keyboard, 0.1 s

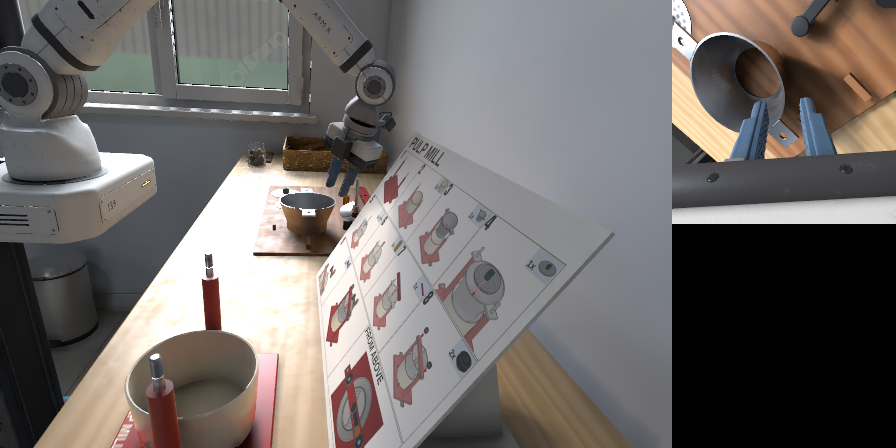R 16 217 792, -26 94 22, 72 34 -60, 27. Base. Camera 1202, 2 36 93, 100 -6 0

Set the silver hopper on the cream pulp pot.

> a3 f11 w2 x3
